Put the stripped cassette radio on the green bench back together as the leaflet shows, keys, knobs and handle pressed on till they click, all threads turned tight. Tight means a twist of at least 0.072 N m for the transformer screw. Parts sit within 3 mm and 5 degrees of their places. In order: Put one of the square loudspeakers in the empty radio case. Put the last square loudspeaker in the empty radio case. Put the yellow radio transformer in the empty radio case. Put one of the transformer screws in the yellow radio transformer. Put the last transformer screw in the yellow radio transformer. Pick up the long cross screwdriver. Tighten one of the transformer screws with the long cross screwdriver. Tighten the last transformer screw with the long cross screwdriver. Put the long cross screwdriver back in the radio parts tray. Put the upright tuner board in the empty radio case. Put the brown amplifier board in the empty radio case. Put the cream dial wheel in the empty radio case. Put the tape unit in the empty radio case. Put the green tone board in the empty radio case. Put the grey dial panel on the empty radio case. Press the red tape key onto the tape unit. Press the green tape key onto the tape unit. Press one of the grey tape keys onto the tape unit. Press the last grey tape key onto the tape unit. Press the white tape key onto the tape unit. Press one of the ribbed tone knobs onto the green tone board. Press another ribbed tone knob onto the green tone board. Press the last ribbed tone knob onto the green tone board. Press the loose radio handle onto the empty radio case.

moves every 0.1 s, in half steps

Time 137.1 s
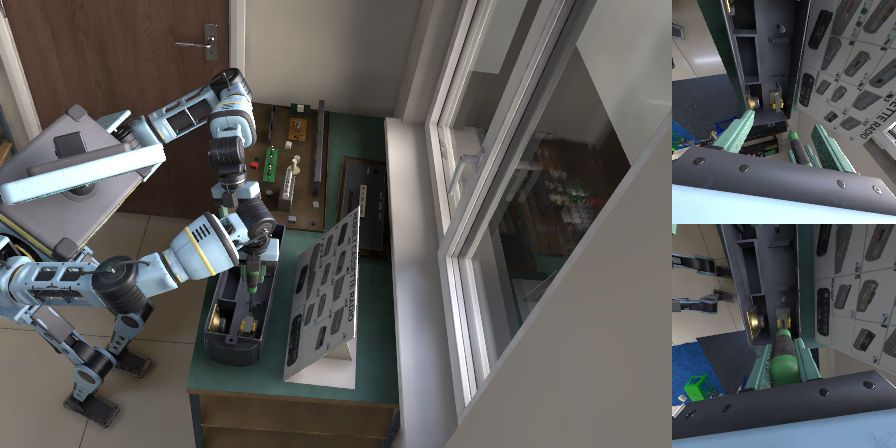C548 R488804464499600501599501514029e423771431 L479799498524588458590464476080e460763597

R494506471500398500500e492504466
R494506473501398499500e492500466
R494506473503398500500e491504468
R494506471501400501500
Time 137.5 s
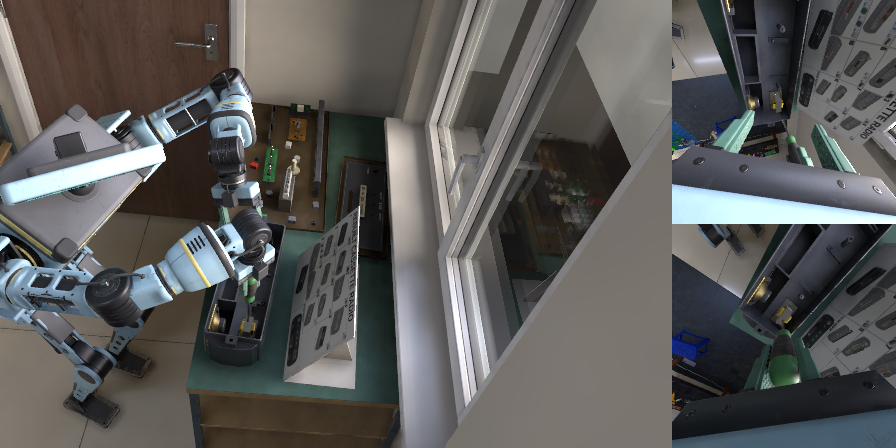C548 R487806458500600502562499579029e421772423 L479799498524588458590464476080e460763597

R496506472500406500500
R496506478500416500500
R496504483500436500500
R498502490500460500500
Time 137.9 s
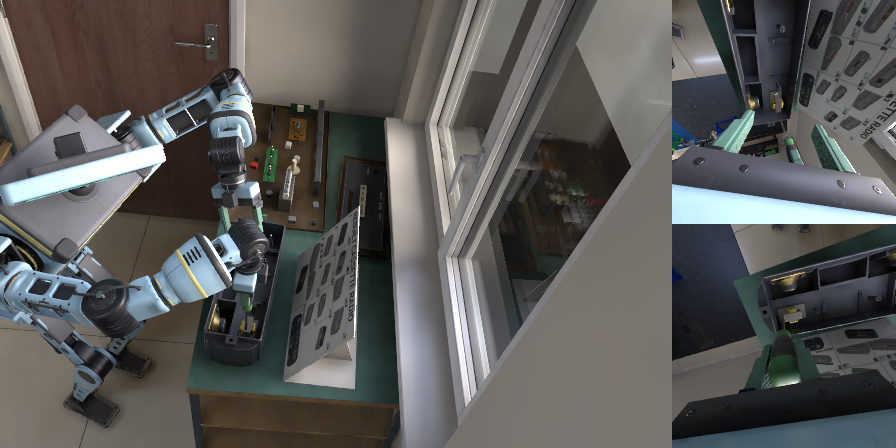C548 R486807453500600502505498600029e420775419 L479799498524588458590464476080e460763597

R498500496500480500500
hold
R500500500
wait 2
R500502500
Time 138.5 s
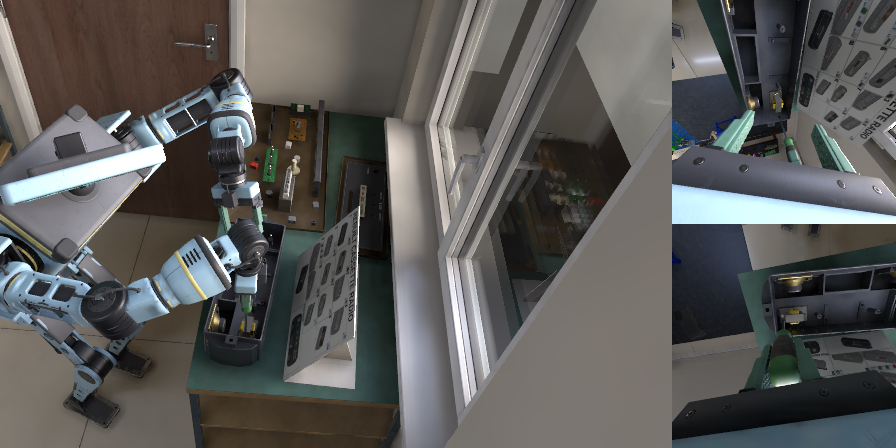C548 R486807452500600502496498600029e420775418 L479799498524588458590464476080e460763597

R500506497
R500508497
R500510497
R500510500
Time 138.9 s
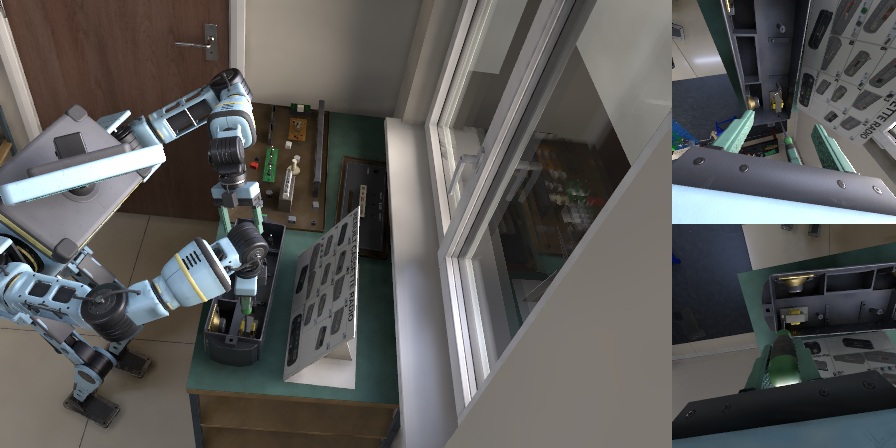C548 R486809451500600502496498600029e420776417 L479799498524588458590464476080e460763597

R500510500
R500510500
R500510500e497502495
R500510500e498500496
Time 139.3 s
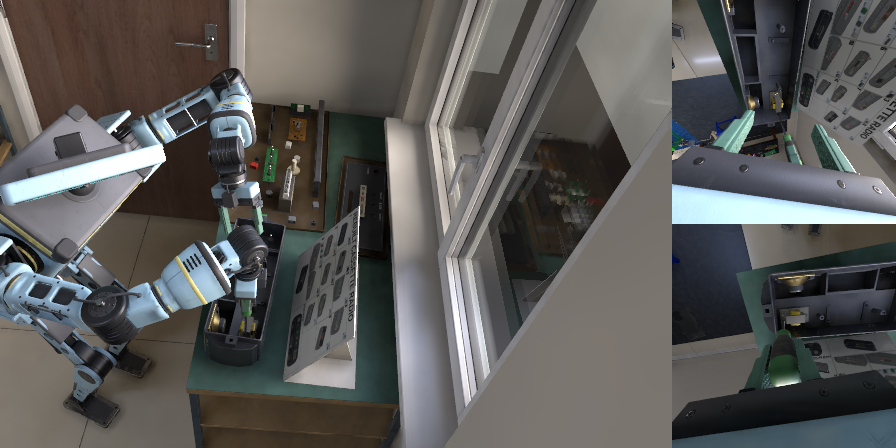C548 R486811452500600502496498600029e420777417 L479799498524588458590464476080e460763597

R500510500500498500500e498502496
R500512500
R500510500
R500508500
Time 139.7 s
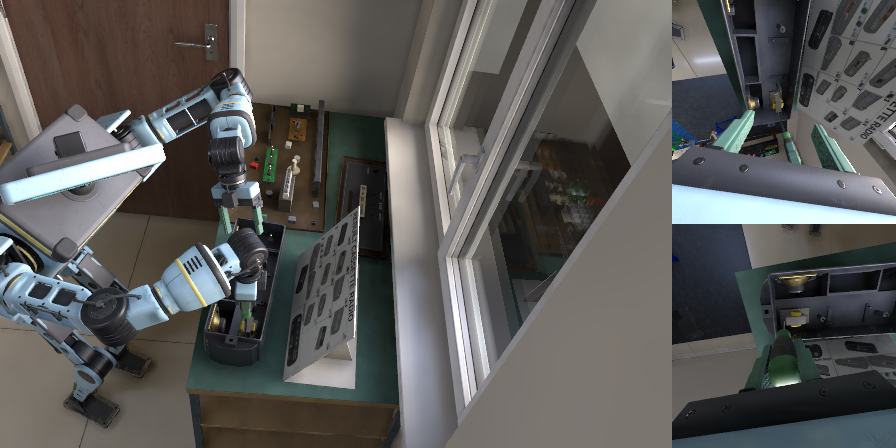C548 R486814452500600502495498600029e420778416 L479799498524588458590464476080e460763597

R500510500
R500510500
R500510500
R500510500
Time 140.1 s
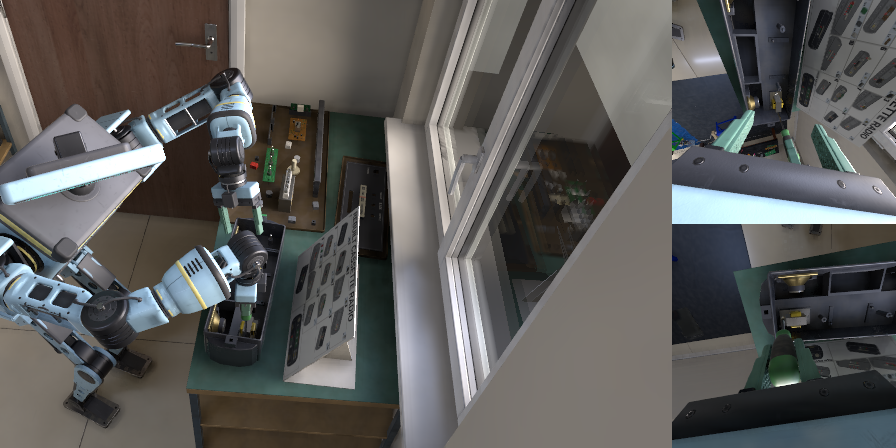C548 R486816452500600502495498600029e420779415 L479799498524588458590464476080e460763597

R500510500
R499508501
hold
hold
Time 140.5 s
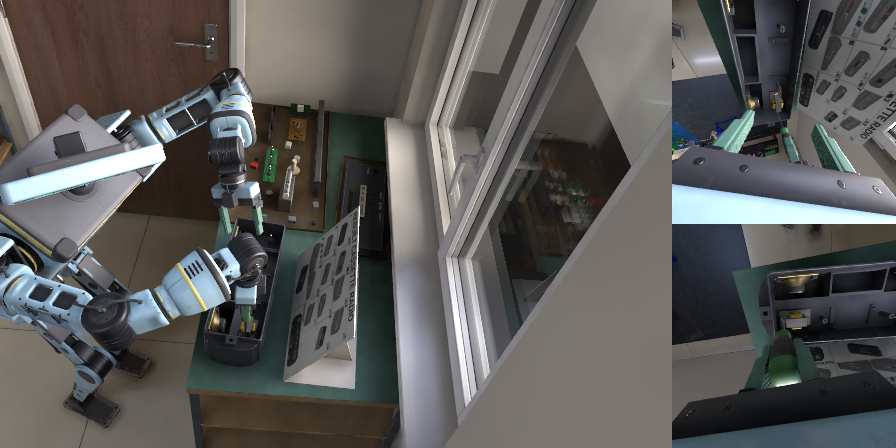C548 R486818452500600502495498600029e420780415 L479799498524588458590464476080e460763597

hold
R500504500
R500508500501504499500
R500508500501524499500
R501506501501548499500e497492497
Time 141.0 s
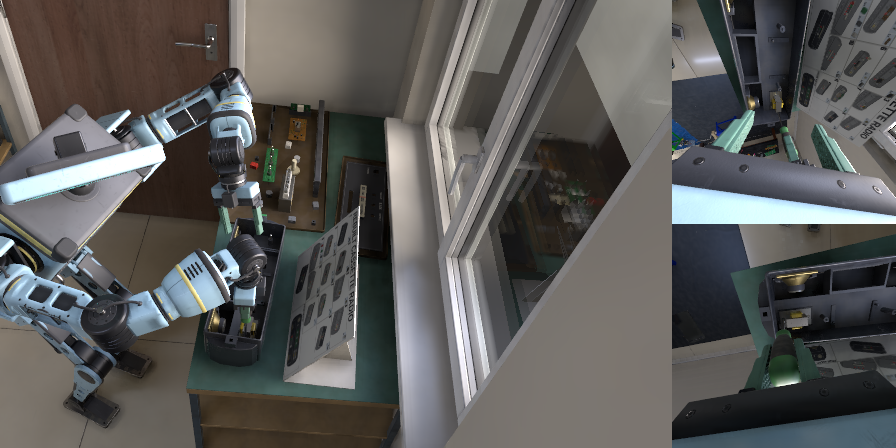C548 R486819451501600501503498600029e420781414 L479799498524588458590464476080e460763597

R501506501501576499500e496478499
R501508501501600499500
R501508499501612499500e496492496
R501508499504614498500e498494496
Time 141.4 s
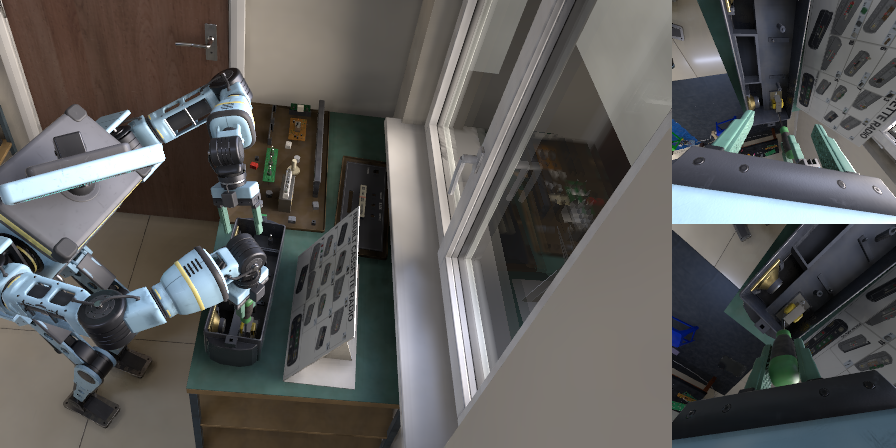C548 R486818452501600501566498575029e419777414 L479799498524588458590464476080e460763597

R501508499503616497500e498496496
R500506500501616499500e499496499
R500506500501618499500
R500506500501620499500e497492500
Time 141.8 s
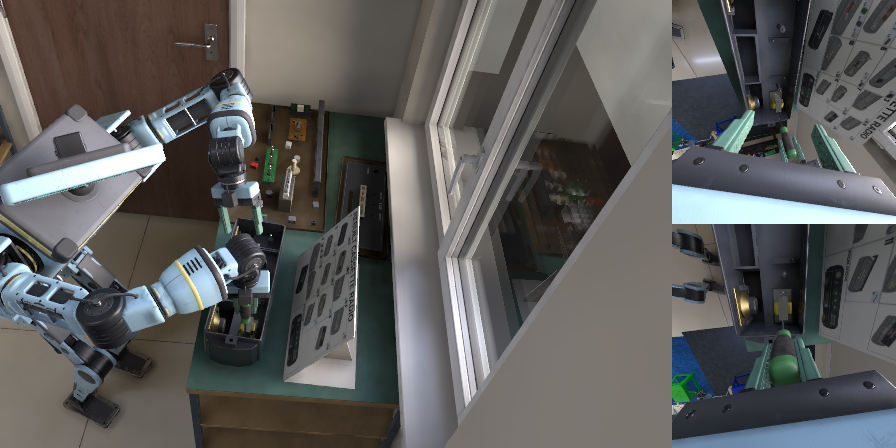C548 R486819452502600500600498498029e419776414 L479799498524588458590464476080e460763597

R501506499501618499500
R501506499501618499500
R501506499501618499500e497490503
R501506499501618499500
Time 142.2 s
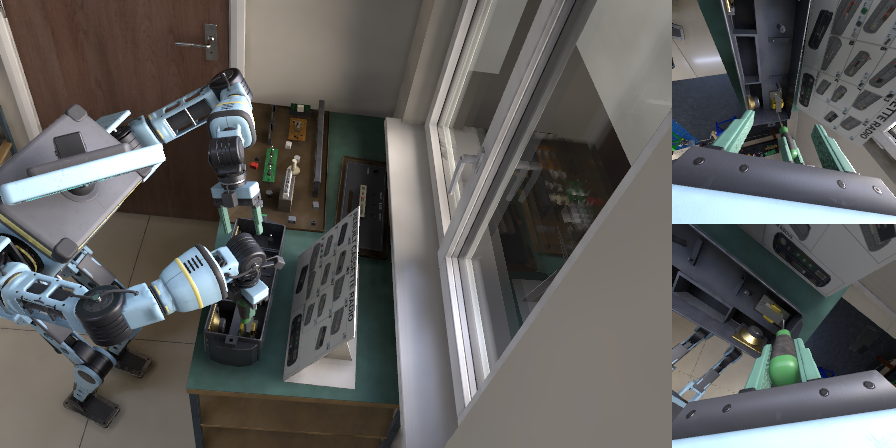C548 R486819451502600499562498421029e418774415 L479799498524588458590464476080e460763597

R500506500500620500500
R500506500500620500500
R500506500500618500500e497488506
R499506499501618499500
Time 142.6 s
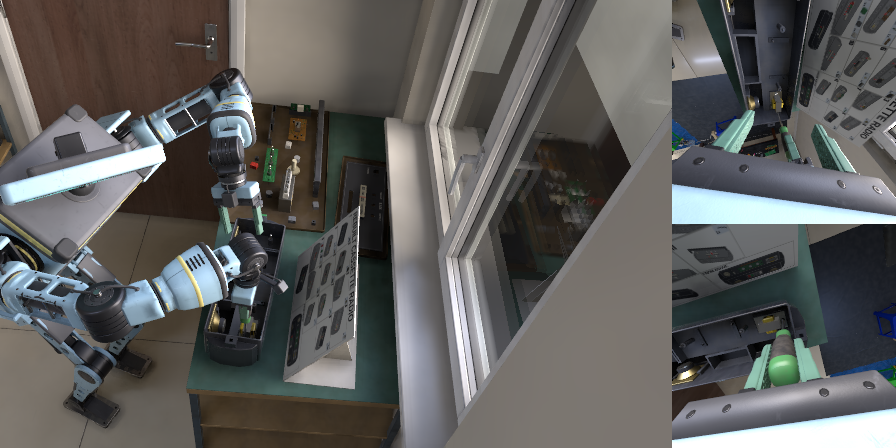C548 R486819452500600499478499402029e418772416 L479799498524588458590464476080e460763597

R499506499499620499500
R500506500500620500500
R500506500500618500500e497494503
R499506499500618500500
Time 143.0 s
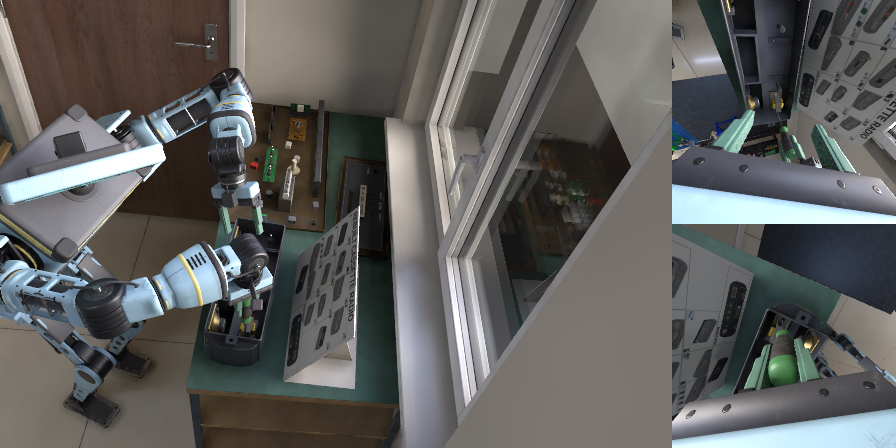C548 R486819452499600500410499456029e418770417 L479799498524588458590464476080e460763597

R499506499500618500500e496490502
R499506499500616500500
R500506500500580500500
hold
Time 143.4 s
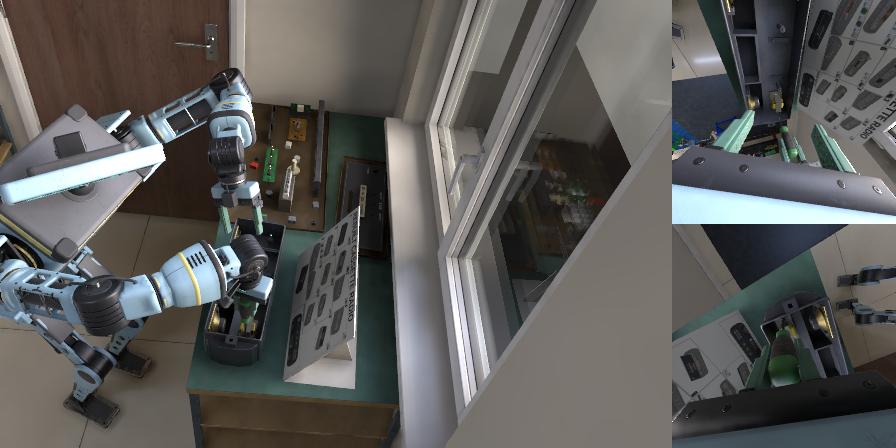C548 R486819452499600501405499531029e417768417 L479799498524588458590464476080e460763597

hold
hold
R499498499
R499492499501492501500
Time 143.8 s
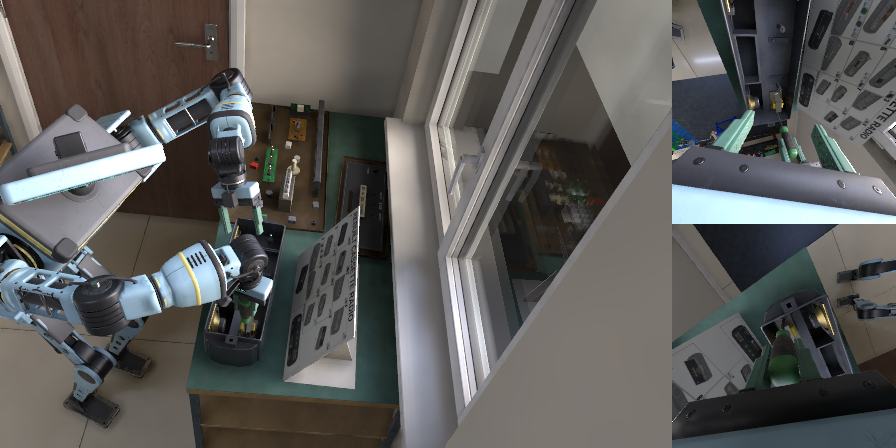C548 R486819452499600501405499533029e417768417 L479799498524588458590464476080e460763597

R499490499500454503500e500494506
R500492500499412501500e503500505
R500496500499390501500e500506500
R500500500499388501500
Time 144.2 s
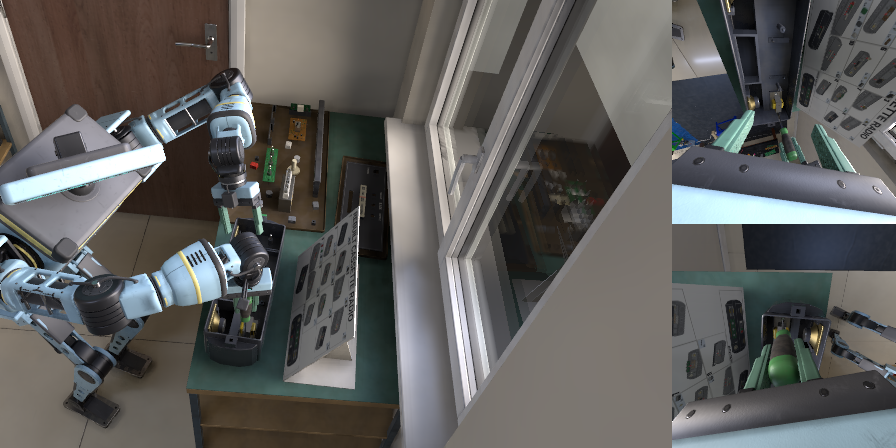C548 R486817452499600500405499468029e418769417 L479799498524588458590464476080e460763597

R501500499499388501500
R500500500500388503500e501506499
R500500500500388503500
R500498500499386501500
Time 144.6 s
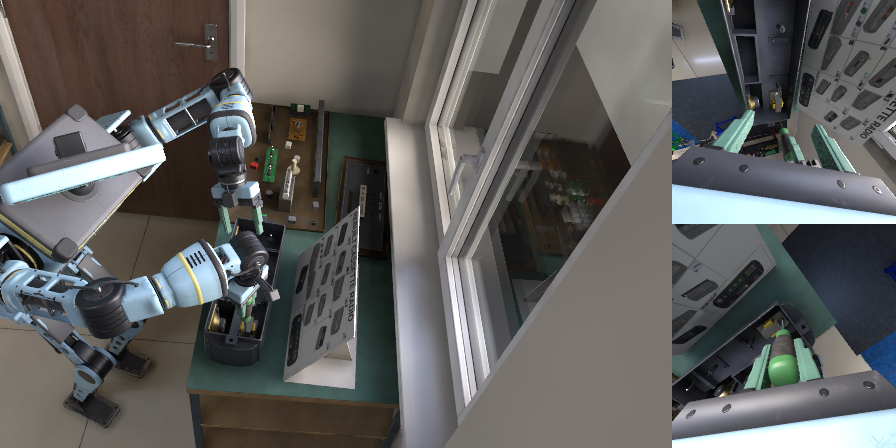C548 R486817451500600498461498408029e418770417 L479799498524588458590464476080e460763597

R500500500499386501500
R500500500500388503500e498504496
R500500500500388503500
R501498501500388500500
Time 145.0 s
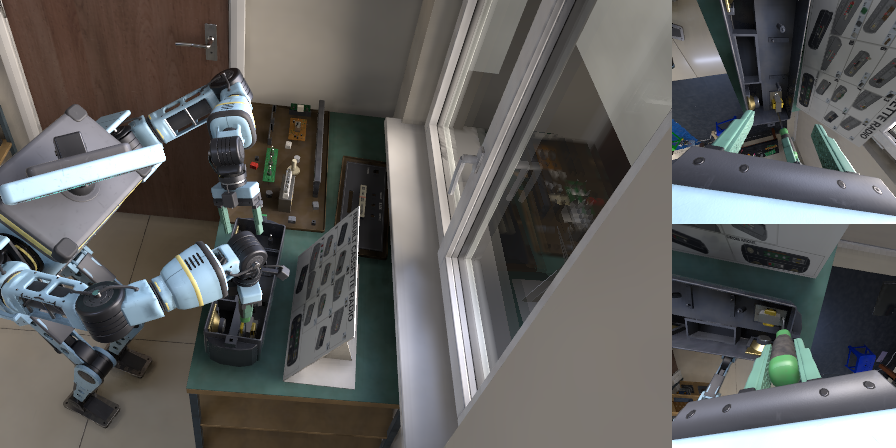C548 R486817451501600499543498410029e418772416 L479799498524588458590464476080e460763597

R501500501500388500500e498506493
R500500500499386501500
R500500500499386501500
R500500500499388501500e503508497
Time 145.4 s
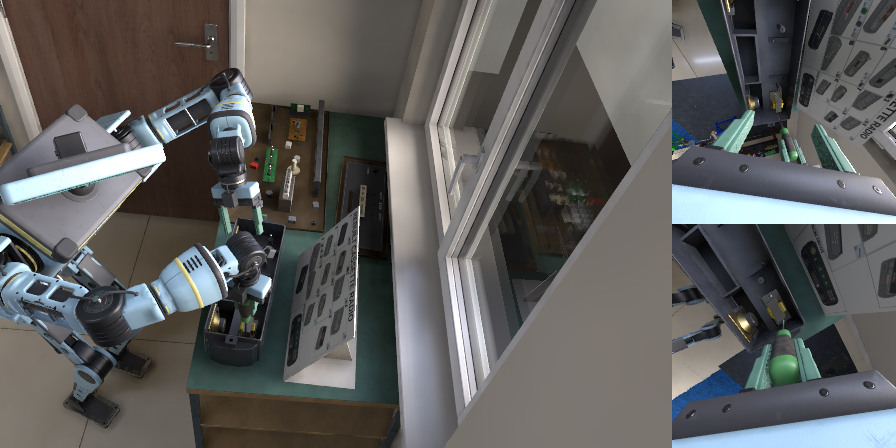C548 R486817452502600500596498473029e419775414 L479799498524588458590464476080e460763597

R500500500499388501500
R500500500499388501500
R500500500500388503500e504508501
R501498501499386501500
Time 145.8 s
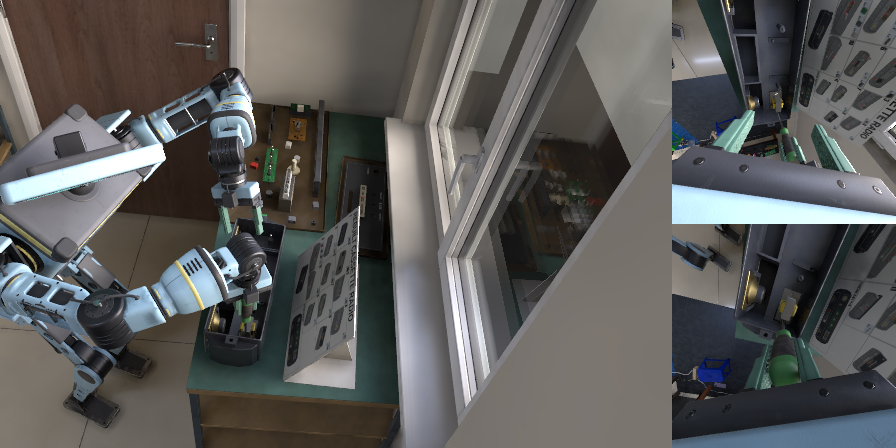C548 R486817451501600501584498554029e419777414 L479799498524588458590464476080e460763597

R500498503500386500500e500500500
R499502501499388501500
R500500500499388501500
R500498500499394501500
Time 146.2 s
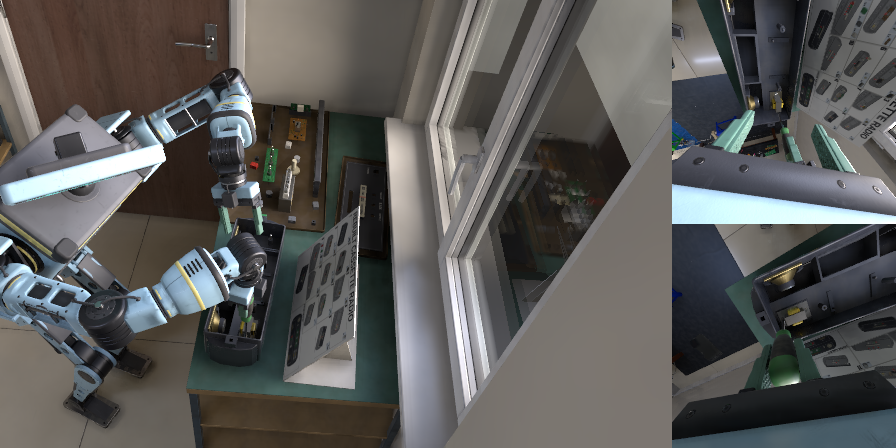C548 R486817452501600502516498599029e419778414 L479799498524588458590464476080e460763597

R500502500501434501500e501500501
R500504500500476500500
hold
R500500500500500500500
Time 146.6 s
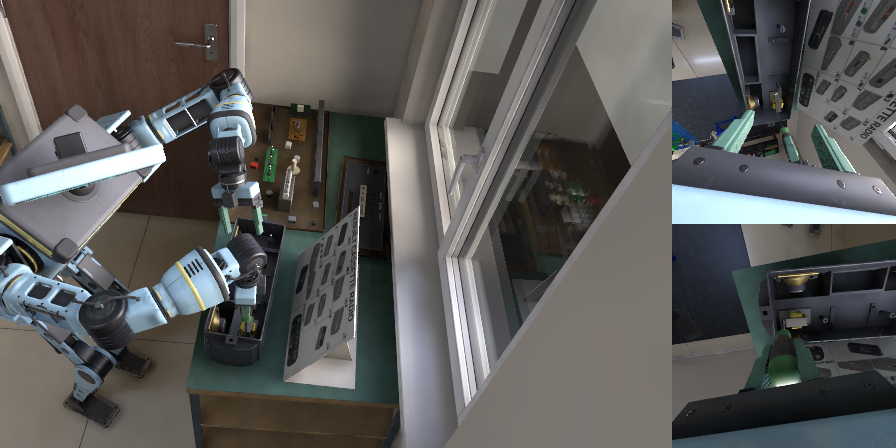C548 R486818452501600502496498600029e419778414 L479799498524588458590464476080e460763597

hold
hold
R499504501
R499508501500504500500
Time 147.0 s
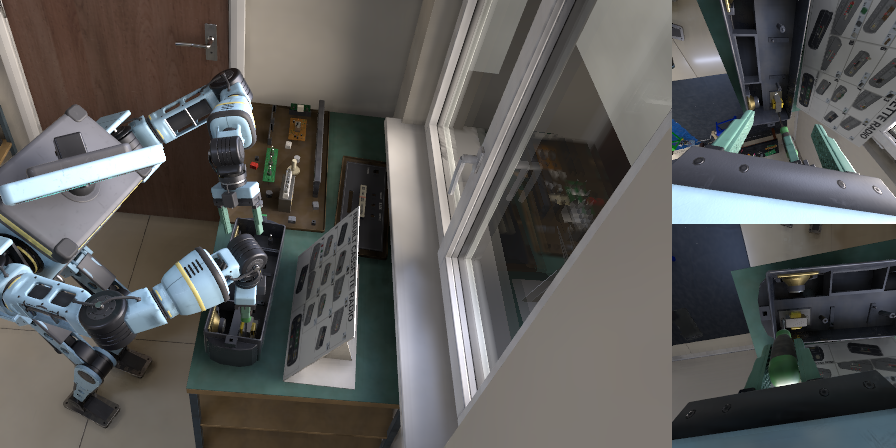C548 R486818452501600502496498600029e419778414 L479799498524588458590464476080e460763597

R500508500500522500500
R500508500500548500500
R500508500501578499500
R500508500501600499500e497500495
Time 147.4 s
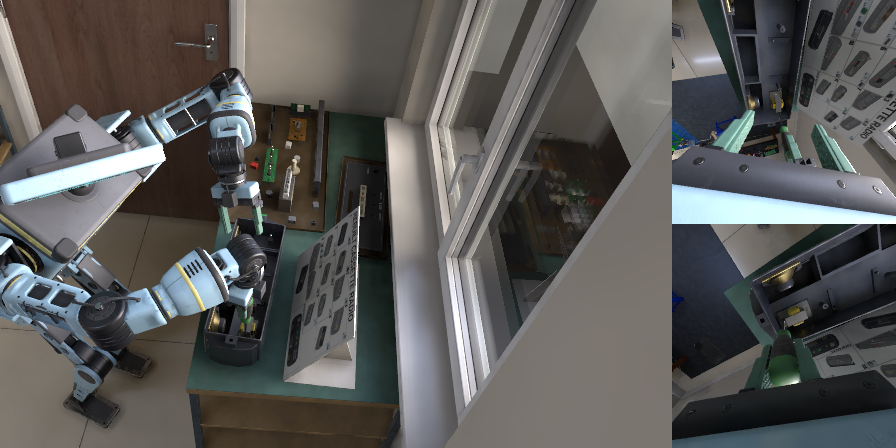C548 R486819452501600501539499592029e419779414 L479799498524588458590464476080e460763597

R501506499503610500500e497494497
R503506500501614499500
R501506501501616499500
R500506500501618499500e499496499
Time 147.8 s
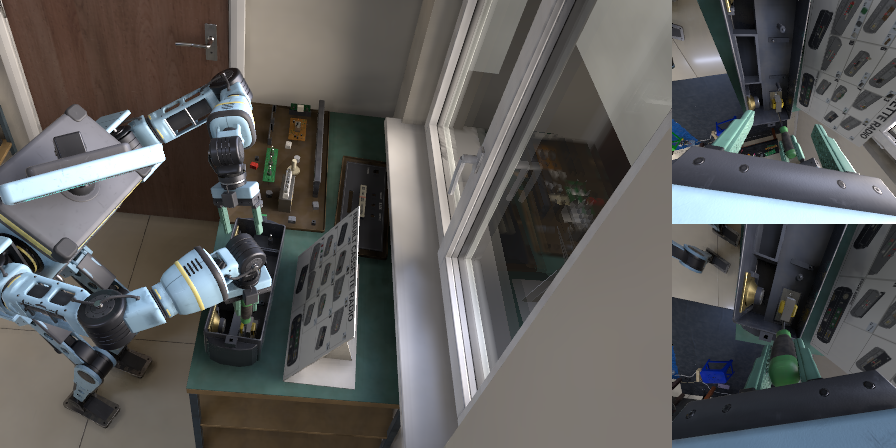C548 R486819452502600500591498541029e419777414 L479799498524588458590464476080e460763597

R501506499503618497500
R501506499501618499500e497494500
R501506499501620499500
R500506500501620499500e500492503
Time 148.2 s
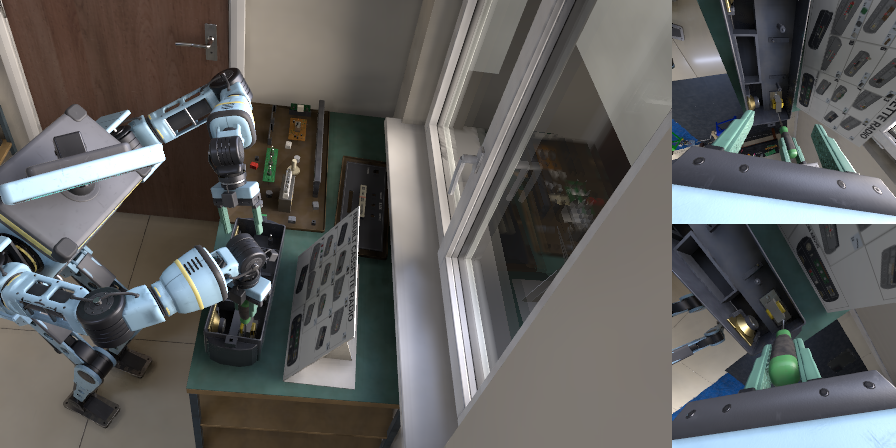C548 R486819451502600499584498446029e419776414 L479799498524588458590464476080e460763597

R500506500500620497500
R500508500500618497500e497490503
R501508499501618499500e499490504
R501508499501620499500e499492504
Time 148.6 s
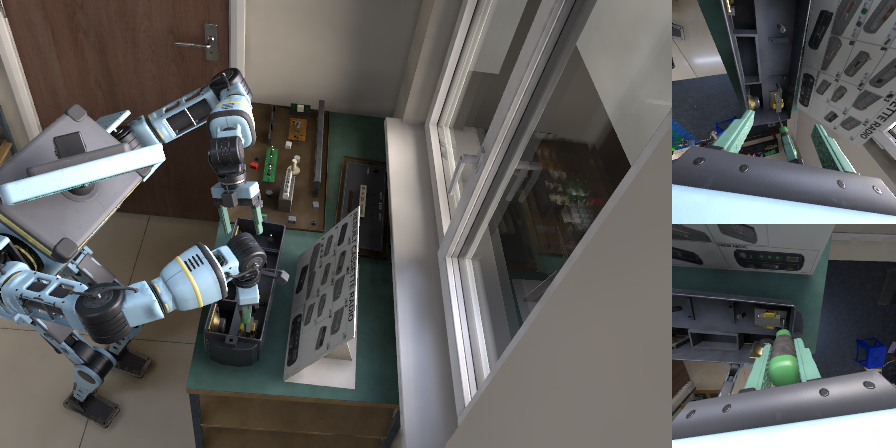C548 R486819452501600499511499401029e418773415 L479799498524588458590464476080e460763597

R501508499500620500500
R501508499500618500500
R499508499500618500500e500494503
R499508499499620499500e497490503
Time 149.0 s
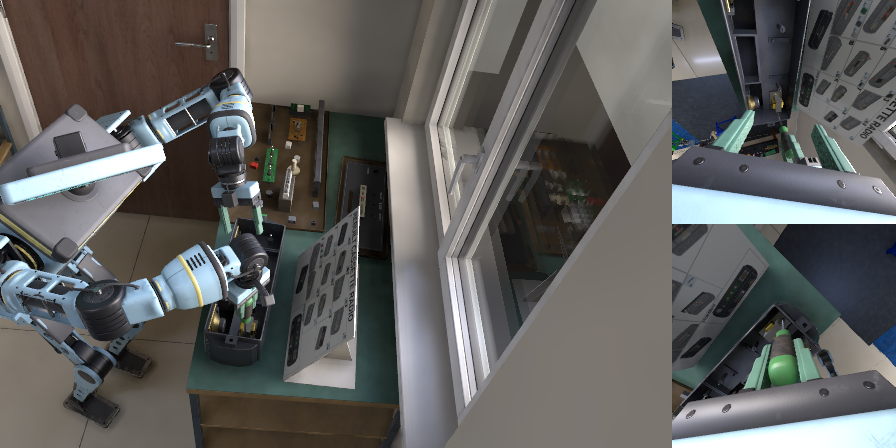C548 R486819452500600499430499429029e418772416 L479799498524588458590464476080e460763597

R499508499500620500500e497490503
R500508500500618500500e497492503
R500508500500620500500e497492503
R500508500500618500500e500496503
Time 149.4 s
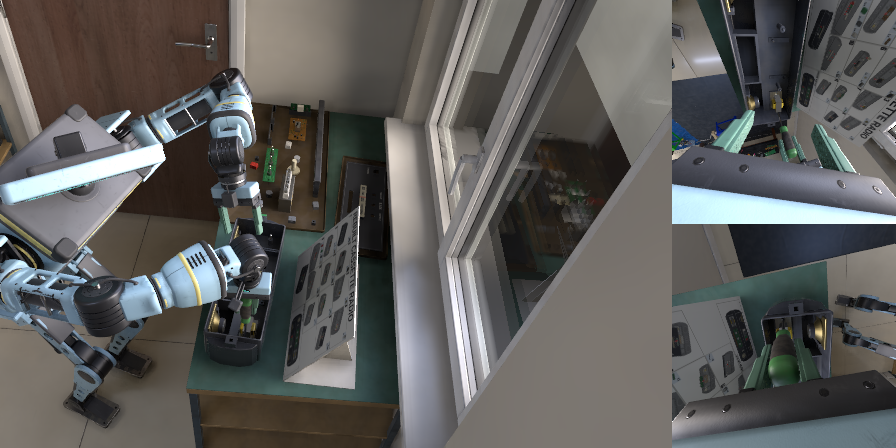C548 R486819452499600500400499510029e418769417 L479799498524588458590464476080e460763597

R499508499500580500500e500496500
hold
R499508499500506503500
R500508500500502503500
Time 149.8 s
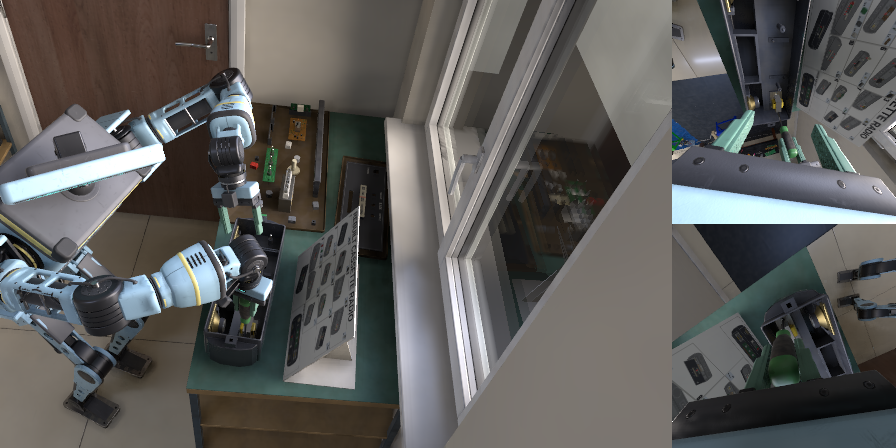C548 R486819452500600501406499533029e417768417 L479799498524588458590464476080e460763597

hold
R499506499
R499502499
R499494499500496503500
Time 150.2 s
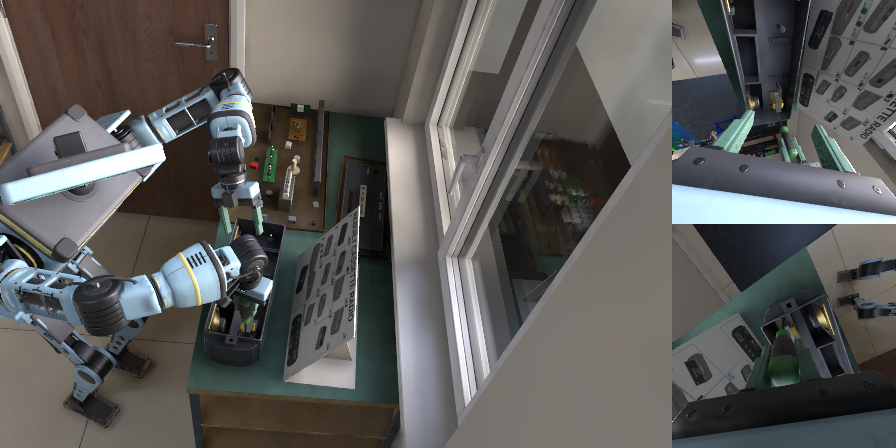C548 R486819452499600501406499533029e417768417 L479799498524588458590464476080e460763597

R499490499499462501500
R497490500499418501500
R500496500499394501500e503506503
R501500499500388503500
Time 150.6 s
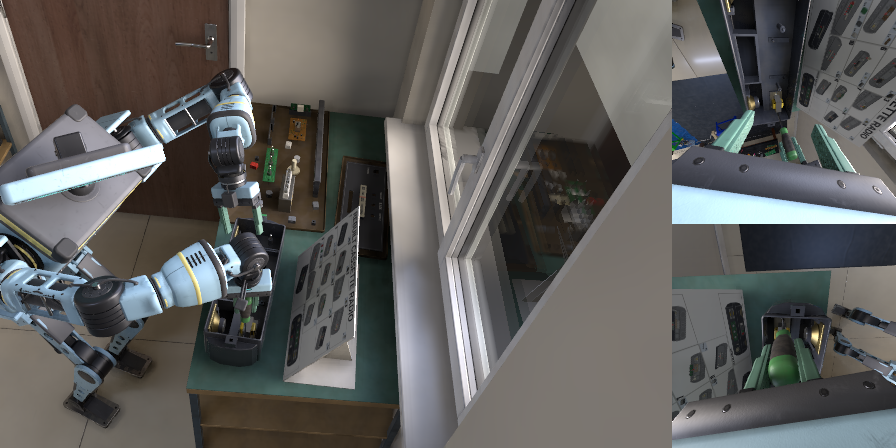C548 R486818451499600500401499483029e418769417 L479799498524588458590464476080e460763597

R500500500500388503500
R500500500499388501500e500504497
R500500500499388501500
R500498500499386501500
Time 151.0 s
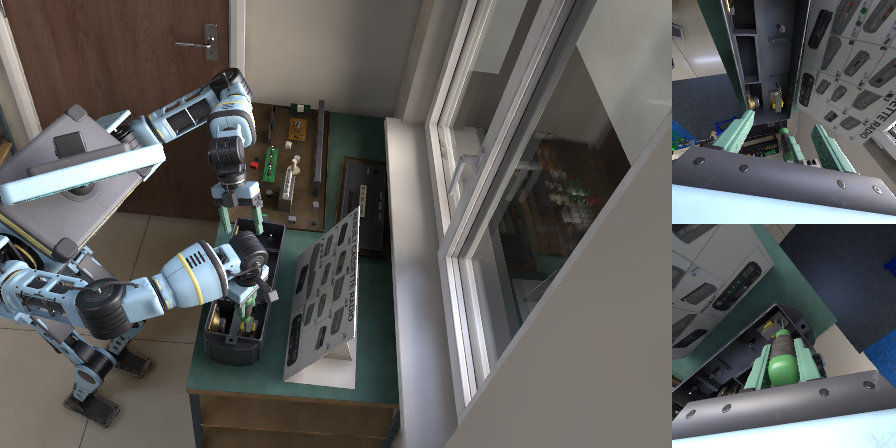C548 R486818451499600498457498410029e418771417 L479799498524588458590464476080e460763597

R500500500500388503500e500510494
R500500500500388503500
R501500501499388501500e500504497
R501500501499386501500
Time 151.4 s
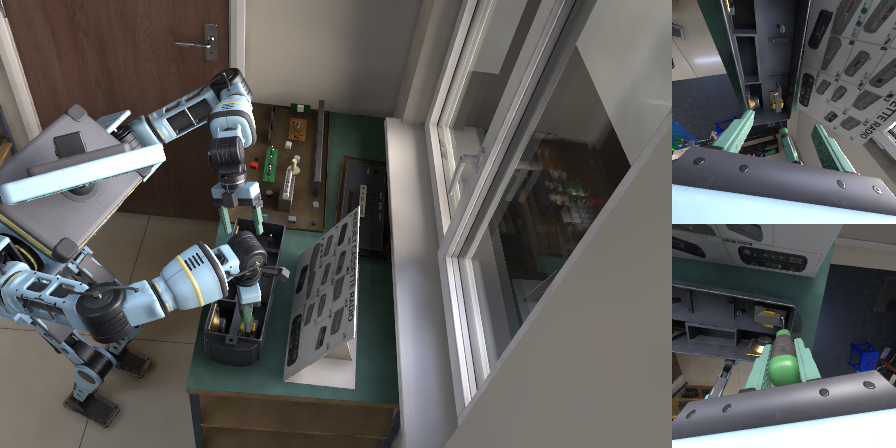C548 R486818451501600498539498408029e418773415 L479799498524588458590464476080e460763597

R501498501500388503500
R500500500500388503500e500510494
R500500500500388500500
R500500500500388500500e500504494
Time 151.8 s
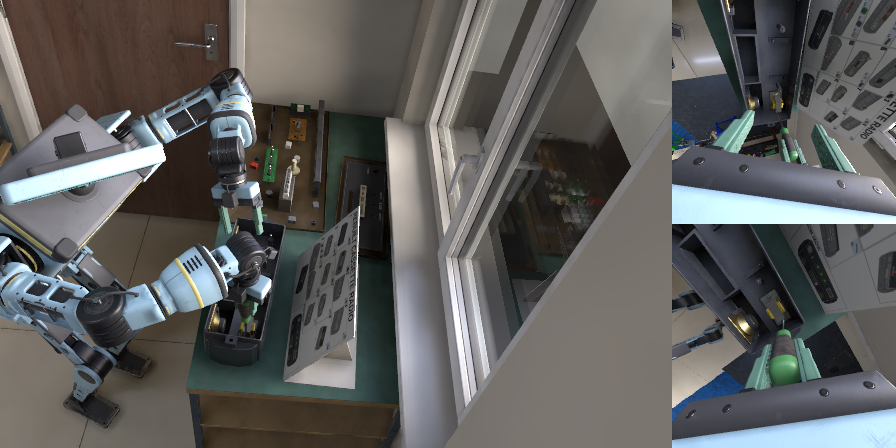C548 R486818451502600500595498468029e419775414 L479799498524588458590464476080e460763597

R500500500499386501500
R500498500499386501500
R500500500499386501500e503504500
R500500500499388501500
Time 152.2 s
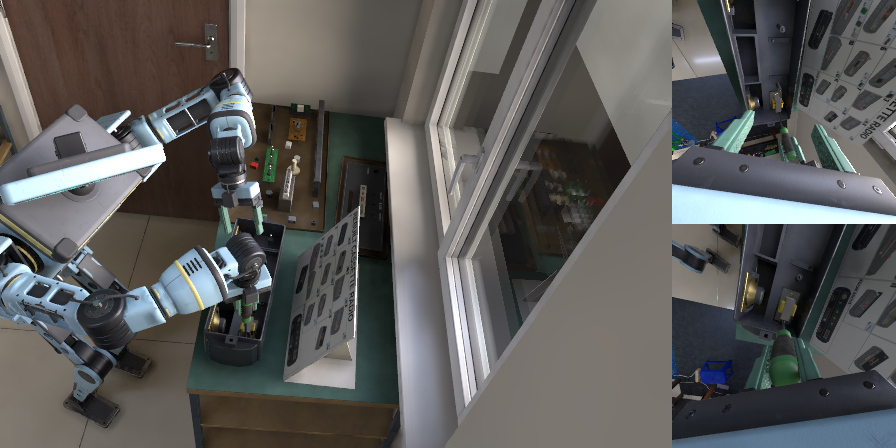C548 R486818451502600501586498551029e419777414 L479799498524588458590464476080e460763597

R501498501499388501500
R501500501500388503500e502504504
R499500501500388503500
R499498501499390501500
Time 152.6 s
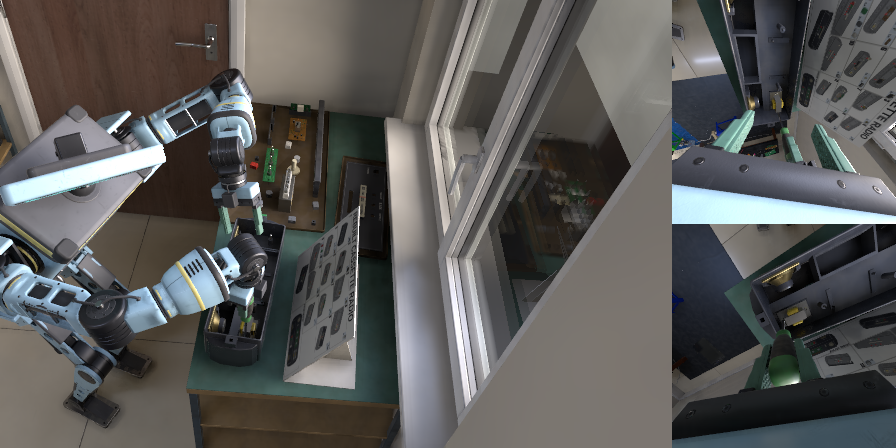C548 R486818452500600502519498598029e419778414 L479799498524588458590464476080e460764597

R500500500500424500500
R500504500500470500500
hold
R500502500
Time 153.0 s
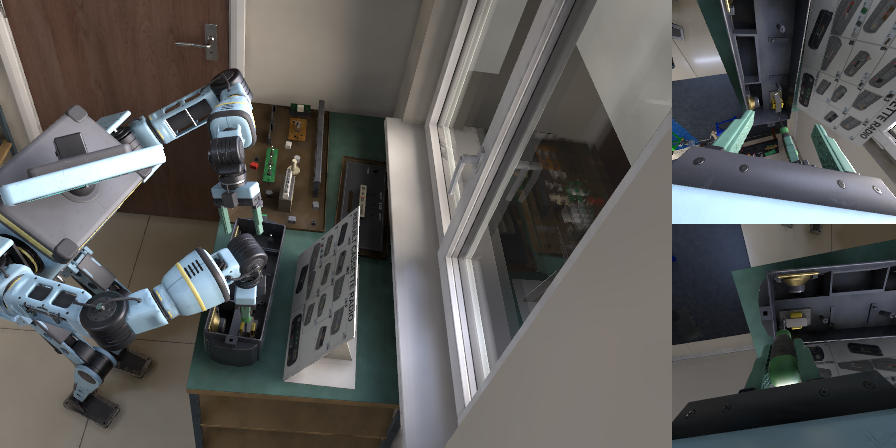C548 R486818452500600502496498600029e420779414 L479799498524588458590464476080e460764597

hold
hold
R500502500
R500506500500504500500
R500508500500522500500
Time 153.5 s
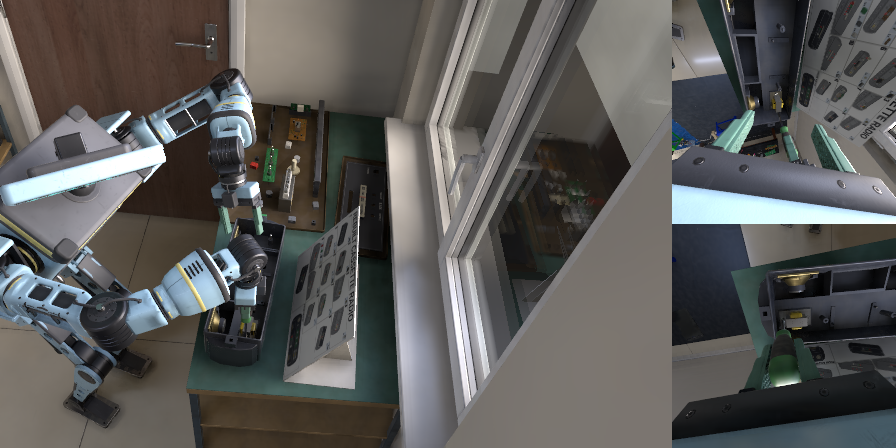C548 R486819452500600501497499600029e420780414 L479799498524588458590464476080e460764597

R500508500501548499500e498494496
R500508500501578499500
R501508501501600499500
R501506501501610499500
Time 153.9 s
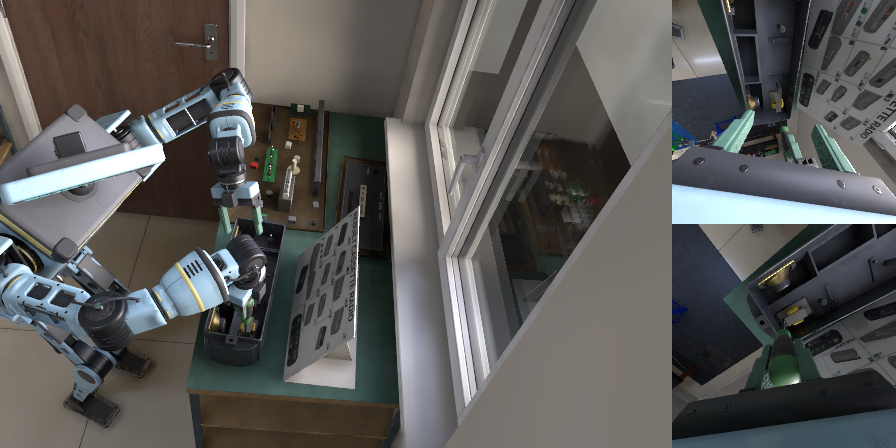C548 R486819452501600501548498588029e419778414 L479799498524588458590464476080e460763597

R500506500501614499500e497494497
R501506499503614497500
R501506499503614497500
R503506500501616499500e499494501
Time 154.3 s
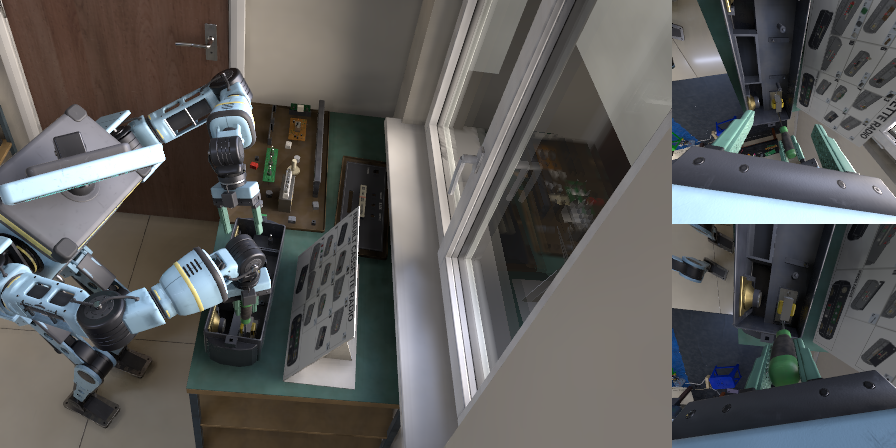C548 R486819451502600501595498532029e419777413 L479799498524588458590464476080e460763597

R501506501501618499500
R500506500500618497500
R500506500500618497500e500494503
R501506499501620499500
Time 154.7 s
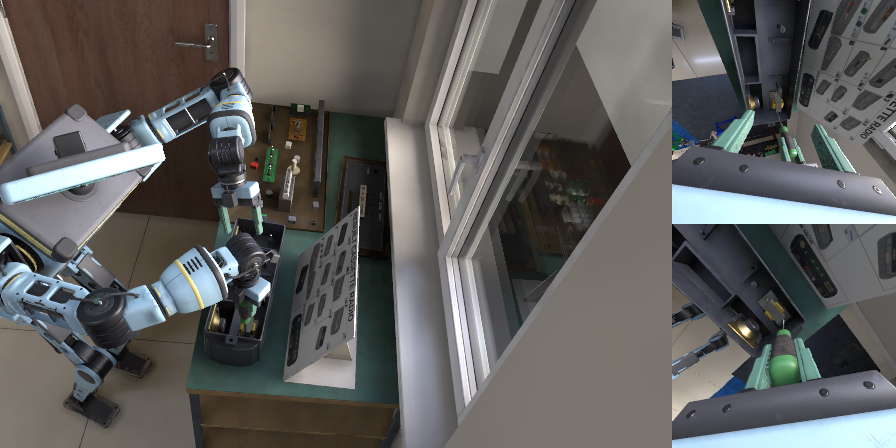C548 R486819452502600499585498448029e419776414 L479799498524588458590464476080e460763597

R501506499501620499500e500490506
R501506499501620499500
R499506499500618497500
R500506500499620499500e500494506
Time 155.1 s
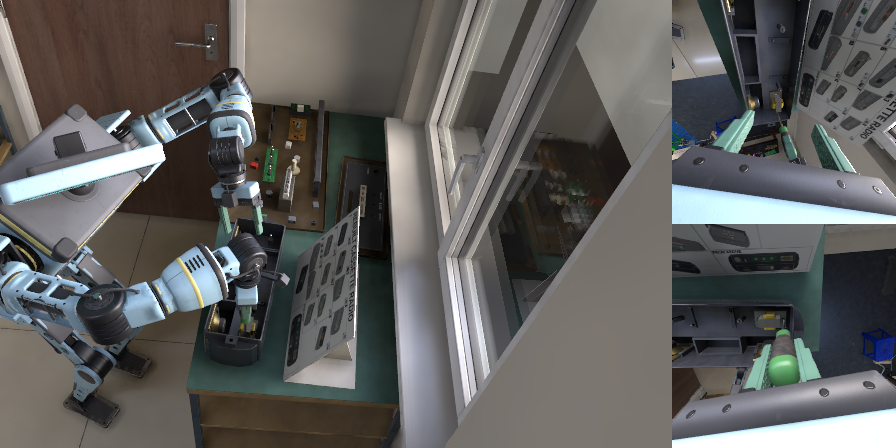C548 R486819452501600499502499400029e419774415 L479799498524588458590464476080e460763597

R501506499500620500500
R500506497500620500500e500492506
R499508499499618499500
R499508499499618499500e497490503
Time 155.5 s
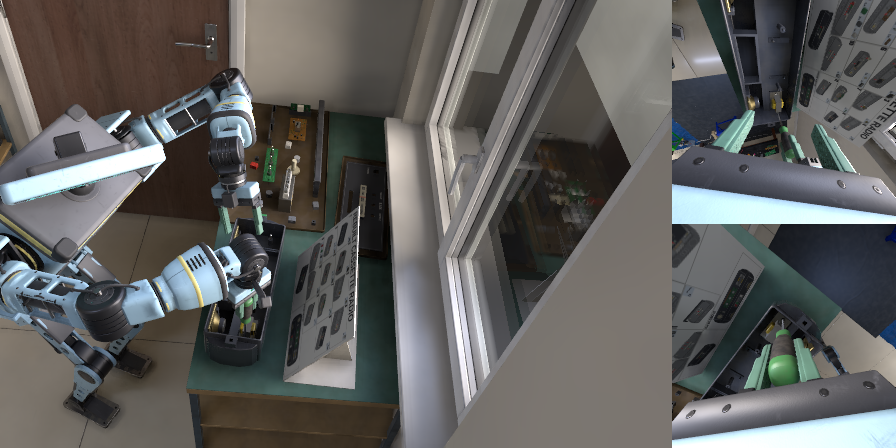C548 R486819452499600499424499435029e418772416 L479799498524588458590464476080e460763597

R499508499500618500500e497488503
R500508500500620500500e496492502
R500508500500618500500e499490504
R500508500500584500500e499494501
